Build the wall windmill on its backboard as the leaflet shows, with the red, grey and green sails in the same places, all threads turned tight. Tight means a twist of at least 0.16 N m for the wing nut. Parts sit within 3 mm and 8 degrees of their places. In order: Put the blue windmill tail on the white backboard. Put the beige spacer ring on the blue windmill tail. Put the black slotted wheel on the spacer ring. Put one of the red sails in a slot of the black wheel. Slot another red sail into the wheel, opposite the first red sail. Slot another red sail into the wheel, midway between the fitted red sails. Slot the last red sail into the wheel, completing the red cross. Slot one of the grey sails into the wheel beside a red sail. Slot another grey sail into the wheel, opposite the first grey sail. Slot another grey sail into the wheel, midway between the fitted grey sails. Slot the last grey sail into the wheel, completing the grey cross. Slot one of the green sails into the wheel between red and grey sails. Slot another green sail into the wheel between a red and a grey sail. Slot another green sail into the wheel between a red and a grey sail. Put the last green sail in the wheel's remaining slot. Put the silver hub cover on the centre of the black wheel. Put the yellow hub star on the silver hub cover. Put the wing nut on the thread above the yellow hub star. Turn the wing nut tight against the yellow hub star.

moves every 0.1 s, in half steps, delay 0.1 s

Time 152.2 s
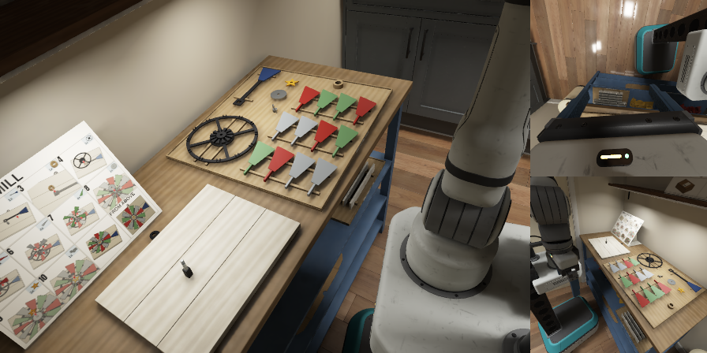C544 R628612443500600499465499406110e580525369

hold
B498500499
B492500496
B484500492
B476500486
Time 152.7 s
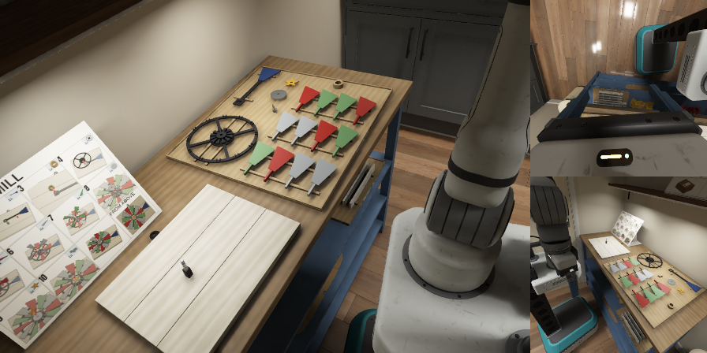C544 R631612442501600499465499406110e584525368

B469501479
B463501475
B457501473
B453502469
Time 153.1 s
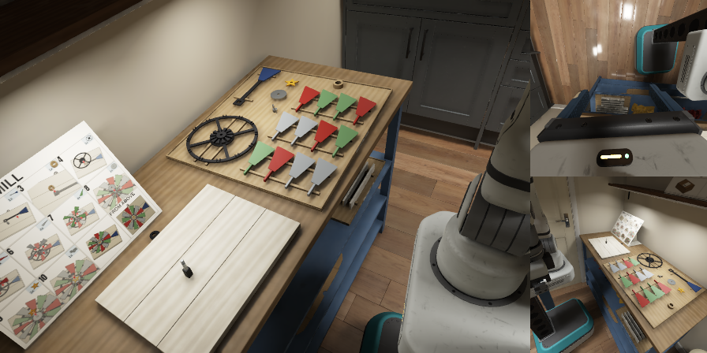C544 R653612433501600499460499408110e599525362

B451502466
B450503467
R500500500 B450504467
B452504468
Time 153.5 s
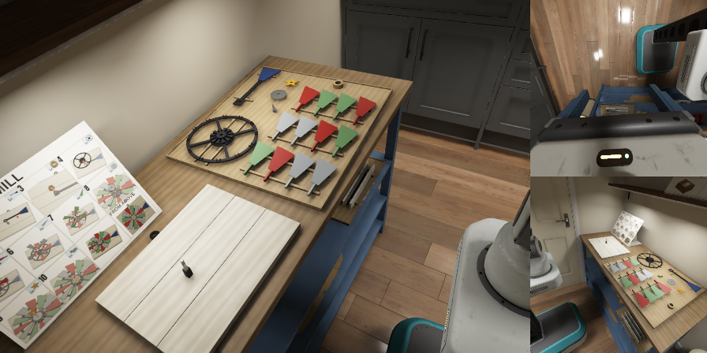C544 R676612421500600499454499411110e620525353

B455504472
B460505479
B466505486
B473506493
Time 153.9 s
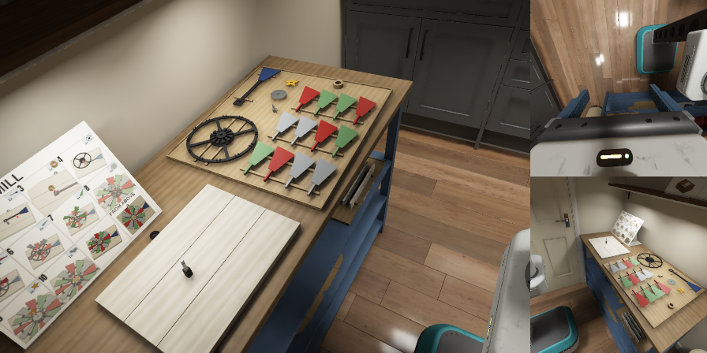C544 R702612407500600499446499416110e638525345

B481506502
B489507506
B496507505
B504507496
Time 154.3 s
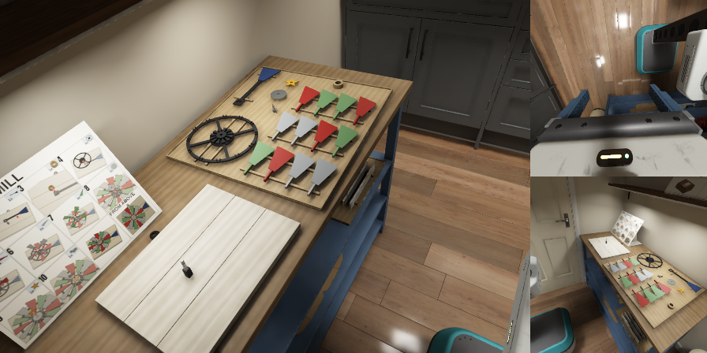C544 R706612404500600499445499416110e643525342

B511507481
B517506459
B522505434
R504500498 B527504412
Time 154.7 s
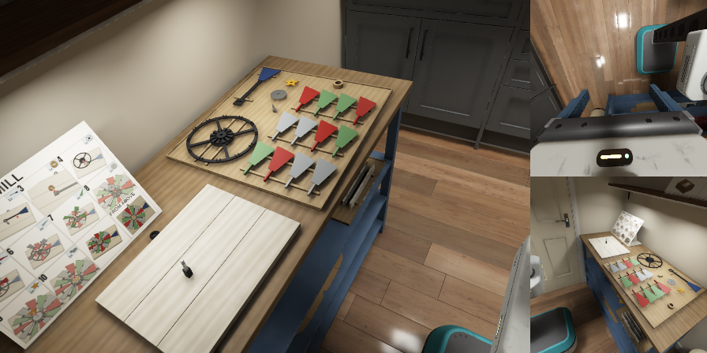C544 R703612406500600499441499419110e638525346

B531503395
R500500500 B533503383
R501500498500502500500 B533503377
B532503375
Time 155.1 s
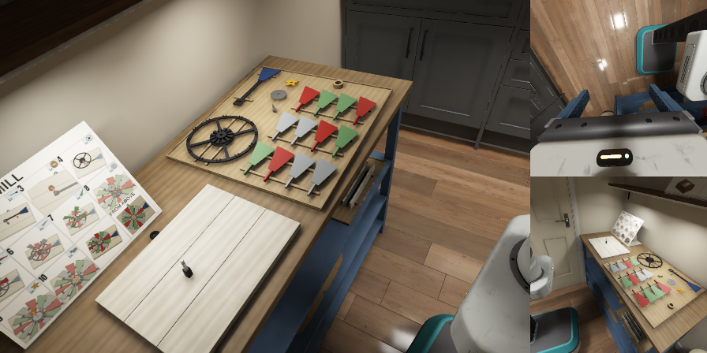C544 R707612402500600499429499430110e633525355

B530502375
B525503382
B520503394
R501500496 B515500416
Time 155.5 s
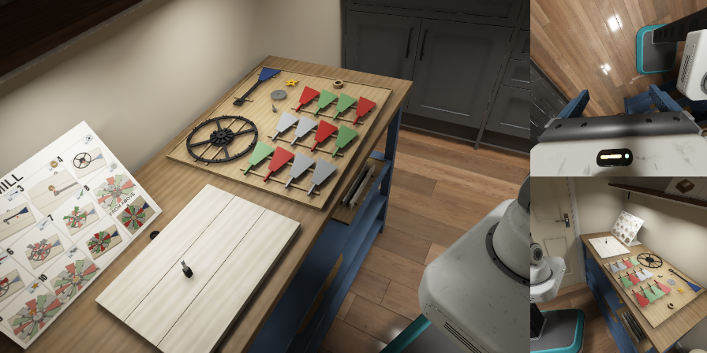C544 R712611391500600499416500446110e630525361

R501502506 B510500438
R499502506500498500500 B504502462
B508501489
R500500504 B517501513
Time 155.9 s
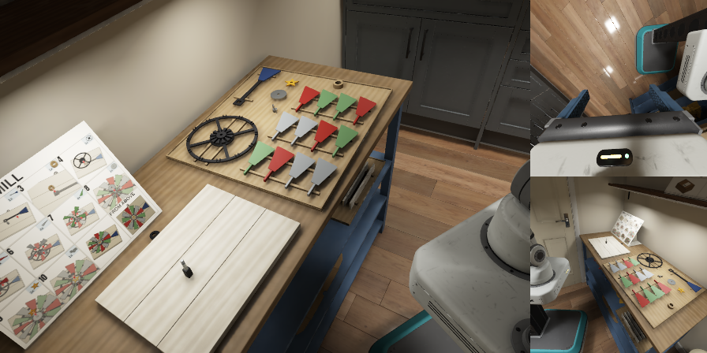C544 R714612388500600500412500452110e629525363

B527501536
R494498504 B535501553
R500500502 B541501570
B545502583
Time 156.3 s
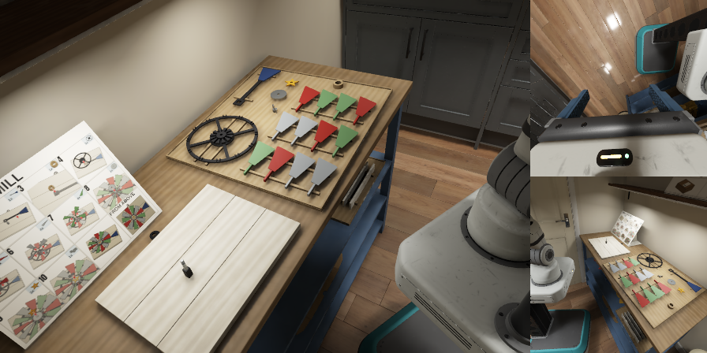C544 R701612410500600499418499443110e619525376

R495498503 B546501587
B543499590
B539500590
B532501581
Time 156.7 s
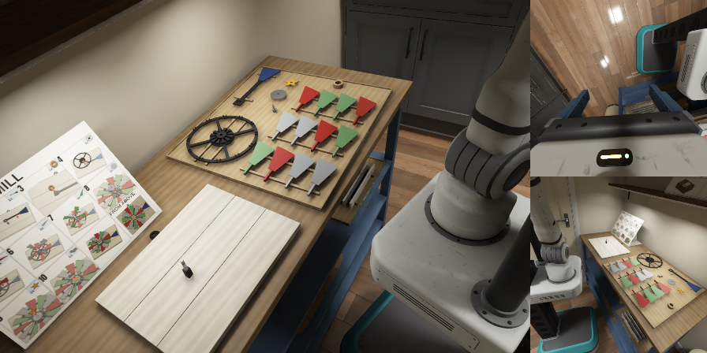C544 R677612440500600499429499430110e603525392

B521500570
B512502549
hold
R498498495
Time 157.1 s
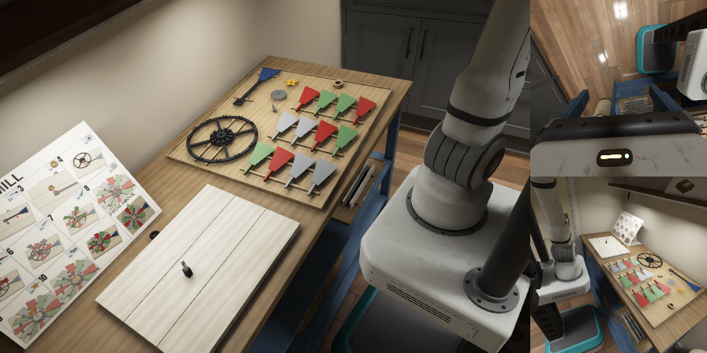C544 R664612454500600499437500422110e596525398

hold
R503502499
hold
hold
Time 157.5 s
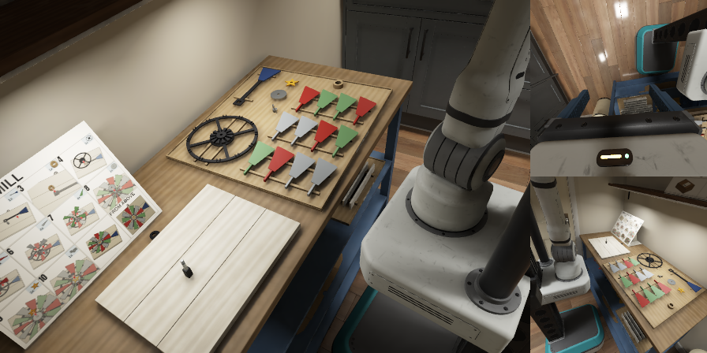C544 R664612454500600499438500421110e596525398

hold
hold
hold
R482504509500504500460 B500500500
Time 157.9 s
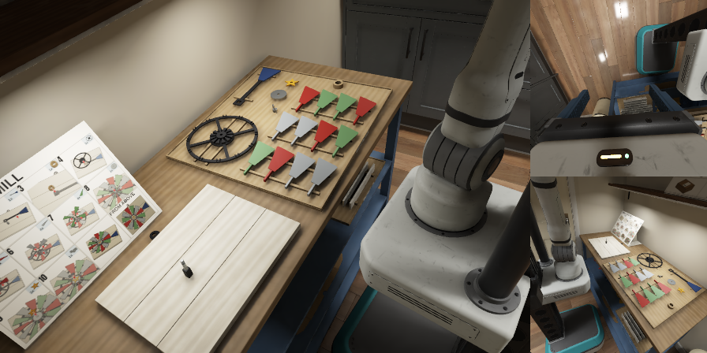C544 R664612454500600499438500421110e596525398

R461508516500508500460
R435512528502512501460
R418516535502516501460
R406518541501520503460
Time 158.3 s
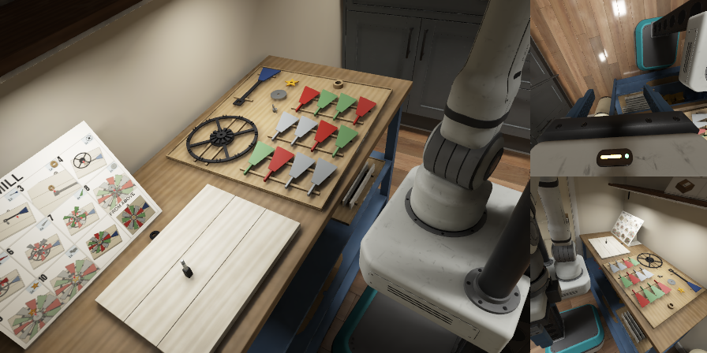C544 R652614459500600500432500427081e591524396

R400520544501520503460
R398520544501520503461
R398522544501520503500
R398522544503522504500
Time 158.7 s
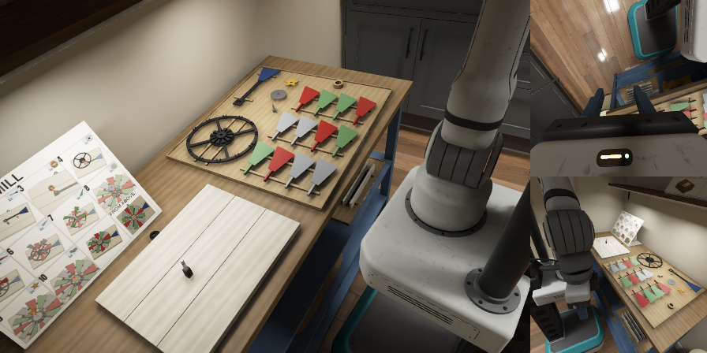C544 R627620470499600501420500440040e587524395

R398520544503522504500
R397520543501520503500
R397522545501520503500
R397522545503520504500
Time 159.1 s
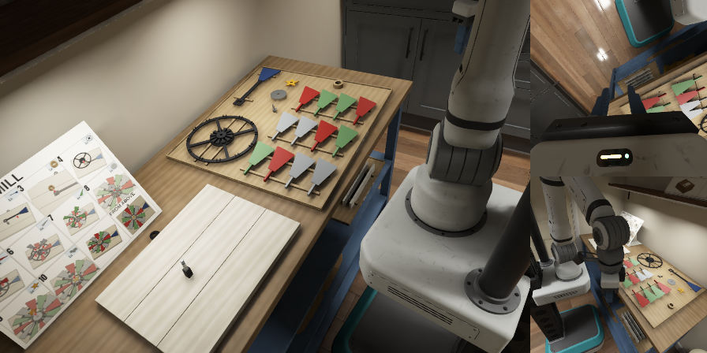C544 R608624478499600502413500451033e584524398

R398522544503520504500
R398522544501522503500
R398522544501522503500
R398522544500520504500
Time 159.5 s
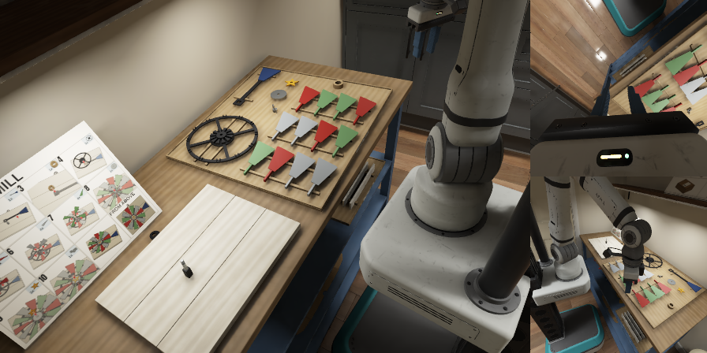C544 R587628487498600503406499466033e582525404

R398520544502520505500
R397522545503520504500
R397522545501520503500
R397522543501520503500
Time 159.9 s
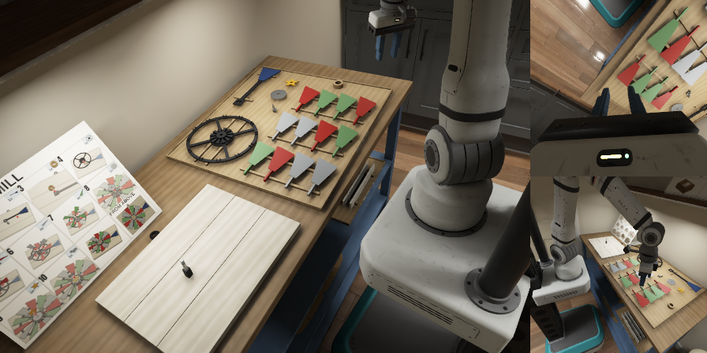C544 R563634497497600504402498482033e577528414

R398522544500522504500
R398522544502522505500
R398522544503520504500
R398522544501520503500
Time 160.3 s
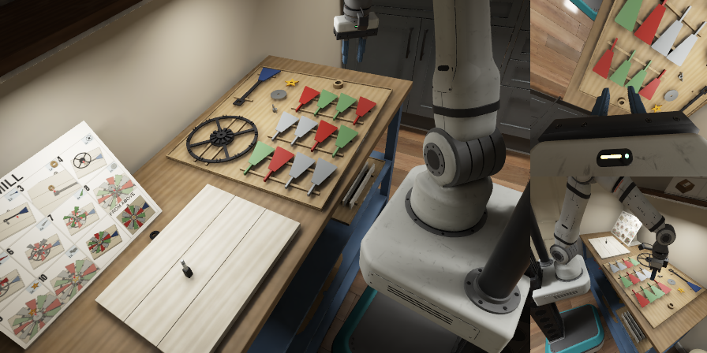C544 R544638505496600505400497495033e568532425

R398522544500520504500
R397522545500520504500
R397520545501520503500
R398522544501522503500
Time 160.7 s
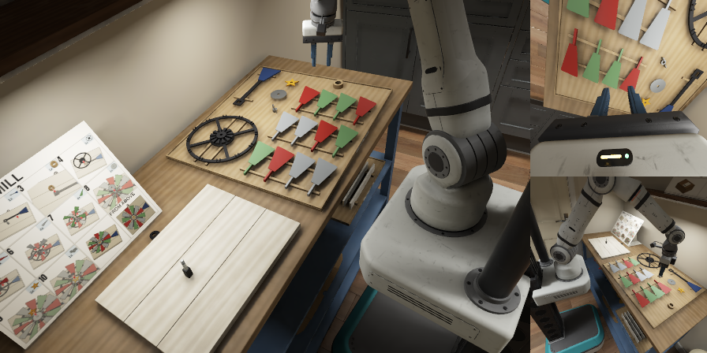C544 R519643516496600506401495513033e557540436

R398522544502522505500
R398522544502520505500
R398522544501520503500
R398522544501520503500
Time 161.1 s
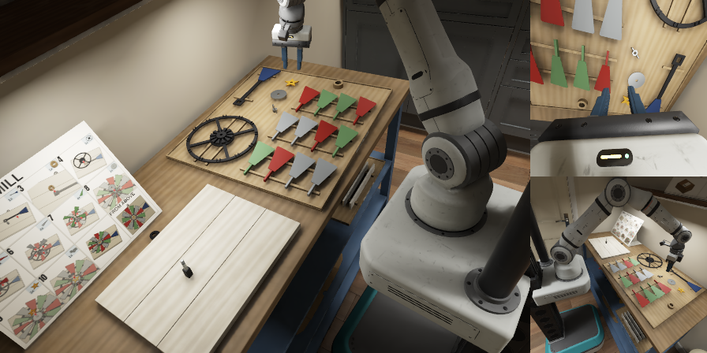C544 R500647524495600507404493526033e545552446

R401522543500520504500
R401522543500520504500
R401522543502520505500
R401528543503520504500
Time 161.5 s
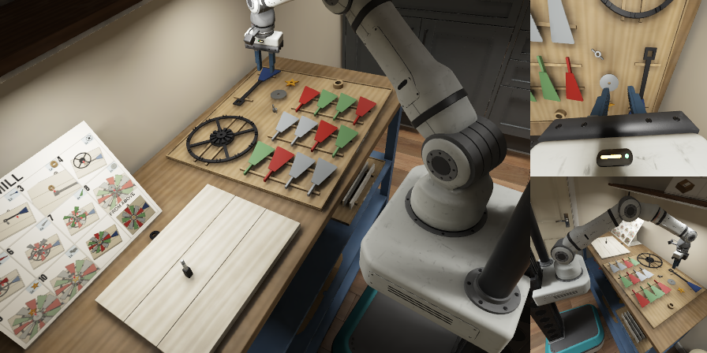C544 R476652534493599508410490542033e533569454

R407536539501518503500
R430558530501514503500
R456574521501508503500
R479564510
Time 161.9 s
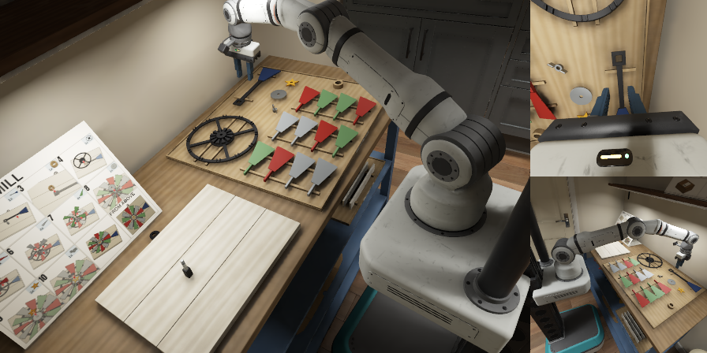C544 R463663539493599509414490550033e523592461

R494546504
R499522502
hold
R500500500
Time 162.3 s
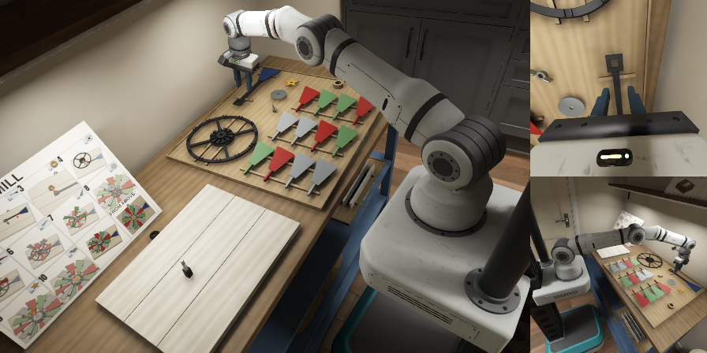C544 R462670540493599509414489550033e522596461

hold
hold
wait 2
R504516504498500499500
R507534508
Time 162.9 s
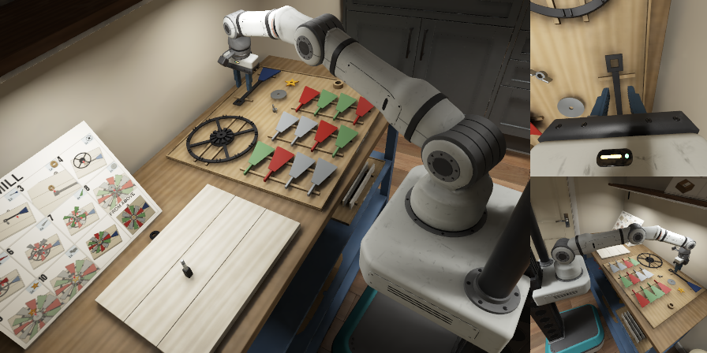C544 R462670540493599510414489550033e522598462

R507544508
R502536505
R499520502
R499506502
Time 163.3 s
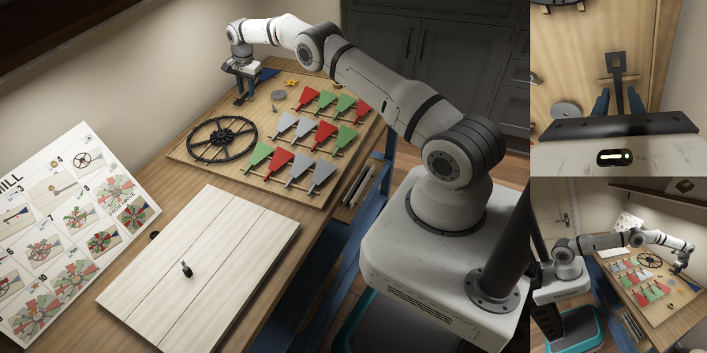C544 R463678541493599509414490550033e522603463

hold
R501498498500500500468
hold
R500500500
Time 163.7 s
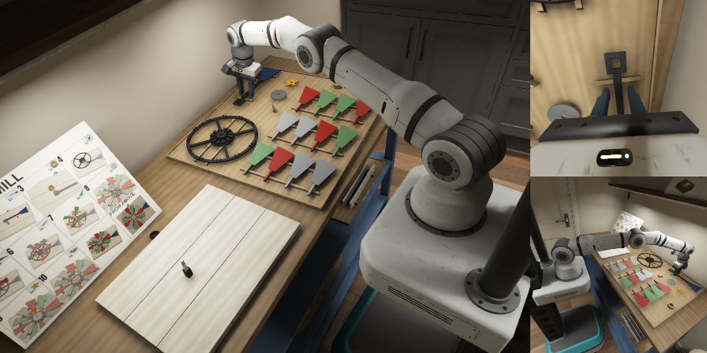C544 R463678541493599509414490550032e521603463

hold
hold
hold
hold
